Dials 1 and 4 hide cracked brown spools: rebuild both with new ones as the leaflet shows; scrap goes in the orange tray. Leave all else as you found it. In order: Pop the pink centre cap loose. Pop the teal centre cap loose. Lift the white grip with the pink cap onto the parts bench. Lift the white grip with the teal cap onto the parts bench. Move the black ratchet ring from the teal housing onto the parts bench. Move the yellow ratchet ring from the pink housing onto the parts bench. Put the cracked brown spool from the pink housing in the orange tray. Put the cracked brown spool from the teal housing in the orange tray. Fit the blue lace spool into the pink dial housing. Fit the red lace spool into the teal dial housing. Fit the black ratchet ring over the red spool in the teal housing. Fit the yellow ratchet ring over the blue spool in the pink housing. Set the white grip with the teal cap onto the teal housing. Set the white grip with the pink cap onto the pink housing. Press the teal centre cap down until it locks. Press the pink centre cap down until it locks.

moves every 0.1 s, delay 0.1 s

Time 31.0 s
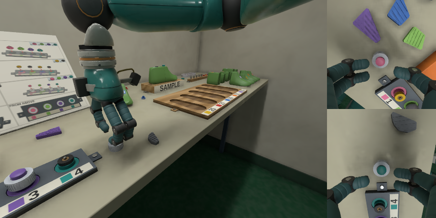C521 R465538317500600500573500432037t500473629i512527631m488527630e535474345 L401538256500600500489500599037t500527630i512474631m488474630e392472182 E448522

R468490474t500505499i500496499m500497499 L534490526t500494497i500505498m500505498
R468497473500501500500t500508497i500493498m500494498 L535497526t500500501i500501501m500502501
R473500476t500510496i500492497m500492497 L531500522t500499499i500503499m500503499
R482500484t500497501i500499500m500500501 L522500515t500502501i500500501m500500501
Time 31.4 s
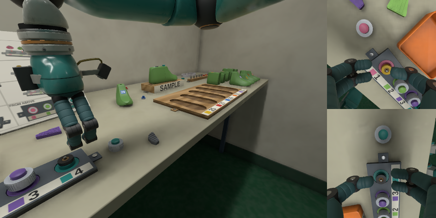C521 R453534305500600500573500431024t500481627i512521629m488522629e520473342 L415534266500600500489500599028t500523629i512477630m488477630e394471194 E448522

R492500493t500493503i500503502 L510500506t500501501
L502500501
hold
R500500500
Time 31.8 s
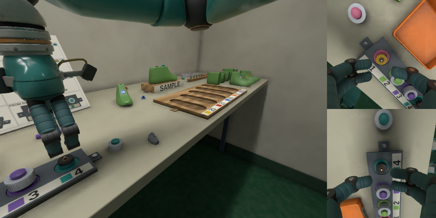C521 R449534302500600500573500431030t500476629i512522630m488523630e514474340 L419534269500600500489500599030t500524630i512477631m488477630e396471199 E448522

hold
R500501500 L500501500
R500508500 L500508500
R500516500 L500516500
R500519500 L500519500500501500500
R500518500 L500517501
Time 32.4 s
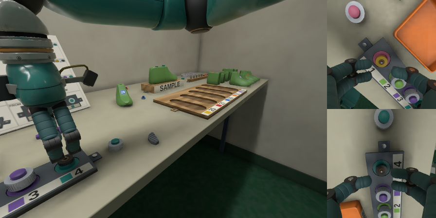C521 R449538302500600500573500431030t500476629i512522631m488523630e514476339 L419538269500600500489500599030t500524630i512477631m488477630e396473199 E448522

R500513500 L500513500
R500508500 L500509500
R500504499
R500501499500499500500 L500501500
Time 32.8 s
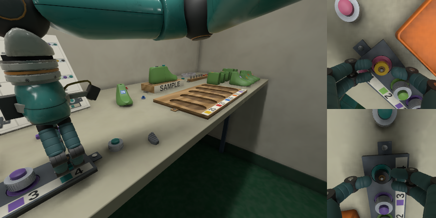C521 R449543302500600500572500431030t500476629i512522631m488523630e515479339 L419544269500600500490500600030t500524630i512477631m488477630e396477199 E448522

R500500500
Rt500506500i500496500m500496500 Lt500495500i500504500m500504500
Ri500495500m500495500 Li500505500m500505500
Ri500495500 Lt500495500i500505500m500505500
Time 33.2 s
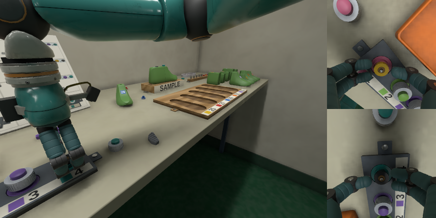C521 R449544302500600500573500432028t500477629i512522631m488523630e514480339 L419544269500600500490500600028t500523630i512478631m488478630e397477199 E448522

Rt500503500i500495500m500495500 Lt500497500i500505500m500505500
Ri500495500m500495500 Lt500498500i500505500m500505500
Rt500502500i500495500m500495500 Lt500498500i500505500m500505500
Rt500498500i500501500m500495500 Lt500502500i500505500m500500501
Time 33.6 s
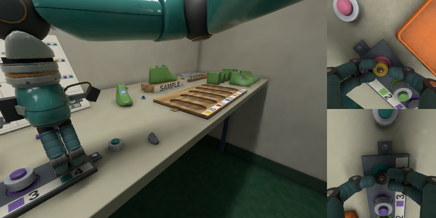C521 R449544302500600500573500432017t500482629i512516631m488516630e515480339 L419544269500600500490500600017t500518630i512484631m488484631e396477199 E448522

Rm500495500 Lt500500499i500501499m500501499
Rt500502499i500498499m500500499 Lt500497497i500501498m500502498
Rt500505498i500495498m500500499 Li500501498
Rt500504499i500497499m500501499 Lt500498499i500500499m500501499
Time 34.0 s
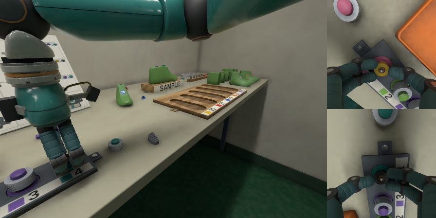C521 R449544302500600500573500432017t500480629i512516631m488513631e515480339 L419544269500600500490500600016t500519629i512486631m488485630e396477199 E448522

Ri500497499m500499499 Lt500497500i500502500m500503500
Li500503499m500503499
hold
Rt500503499 Lt500496498i500504498m500504498
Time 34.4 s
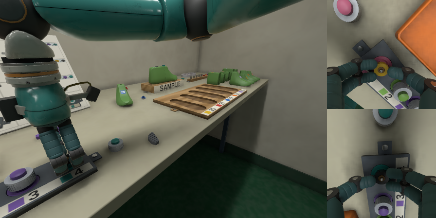C521 R449544302500600500573500432016t500482629i512515631m488514630e515480339 L419544269500600500490500600016t500518629i512485631m488485631e396477199 E448522

R500500500i500496498m500498499 L500500500
R500496500 L500496500
R500492501 L499491498
R500489507t500504498i500495498 L496489490
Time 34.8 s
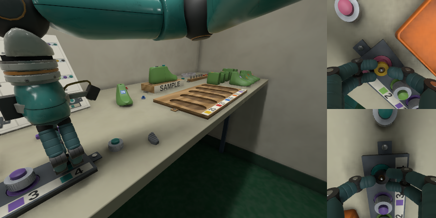C521 R449543302500600500573500432015t500482629i512515631m488514630e515479339 L419543269500600500490500600015t500518629i512486630m488485631e396476199 E448522

R500490516 L493490479
R500493530 L488494465
R500498541m500498499 L484498455t500497500i500502500m500502500
R500503544 L483502452t500499502i500501502m500501502
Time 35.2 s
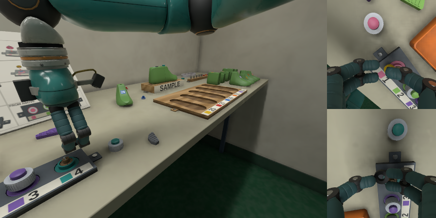C521 R449539312500600500573500432015t500482629i512515631m488514630e517477340 L415539257500600500490500600008t500514627i512489629m488489629e393473190 E448522

R500503527 L489502470t500497502i500503502m500503502
R500501509 Lt500496501i500504501m500504501
Rt500505498i500494498 L500500500t500495500i500505500m500505500
Lt500496500i500504500m500505500
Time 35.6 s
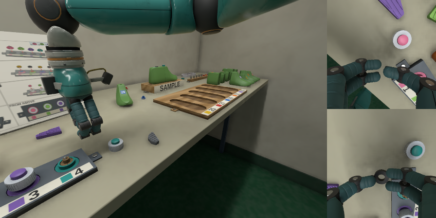C521 R449540322500600500573500432015t500482629i512515631m488514630e521476342 L411540247500600500490500600001t500511629i512492631m488492631e391472176 E448522

Ri500494497m500497499 Lt500496500i500503500
R500501503 L501498502t500506500i500492500m500492500
R500504512 L504491510t500516500i500484499m500484499
R500508518 L509486521i500484500m500484500
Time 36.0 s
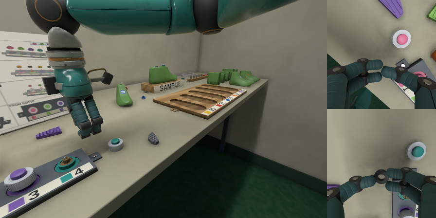C521 R449540323500600500573500432015t500482630i512515631m488513630e521476342 L412539248500600500490500600002t500511629i512491631m488491631e391472177 E448522

R500514514 L513489531t500510500i500489500m500489500
R501518507 L516494536
R500514502 L515496533500499500500
R500507500 L511497524
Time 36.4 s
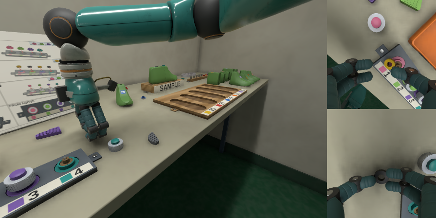C521 R449546328500600500573500432015t500482630i512515631m488513630e522479342 L417535261500600500490500600029t500524629i512478630m488478631e393472189 E448522

R500503500 L505499512i500499500
hold
hold
L500500500
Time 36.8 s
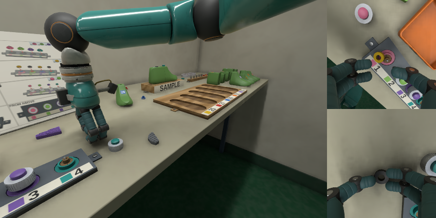C521 R449547328500600500573500432015t500482630i512515631m488513630e522480342 L419534266500600500489500599030t500524629i512477631m488477631e395472196 E448522

Rt500504499i500496498m500498500 L500500500501498500500
Rt500501500i500499500m500499500 L499500499502491498500
R500497499t500499500i500501500m500501500 L499500498503485497500
R500483499t500497500i500503500m500503500 L499501498503483496500
